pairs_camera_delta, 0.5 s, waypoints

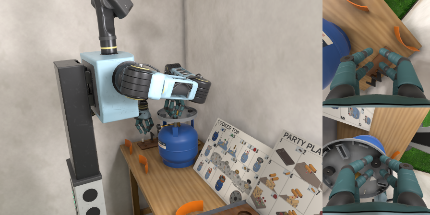R 69 31 1383, 5 95 31, -78 23 -58, 14, tips 19 -15 131, 19 15 131, -19 15 131, -19 -15 131. L -97 136 1606, 5 95 31, -86 -11 50, 12, tips 18 14 131, 19 -14 131, -19 -14 131, -19 14 131. Base. Camera 1466, -5 -95 -31

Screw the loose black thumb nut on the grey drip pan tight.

R: position x=+1 y=+0 z=+0 rotation rx=-4.3 ry=-70.4 rz=-22.8 grip=-1 thumb thumb_x=+0 thumb_y=-1 thumb_z=+0 index index_x=+0 index_y=-1 index_z=+0 middle middle_x=+0 middle_y=+0 middle_z=+0 ring ring_x=+0 ring_y=-1 ring_z=+1 | L: position x=+0 y=+0 z=+0 rotation rx=+0.1 ry=+0.0 rz=+0.0 grip=-1 index index_x=+0 index_y=+0 index_z=+0 middle middle_x=+0 middle_y=+1 middle_z=+0 ring ring_x=+0 ring_y=+0 ring_z=+0 | base forward=+0 left=+0 turn_left=+0.0
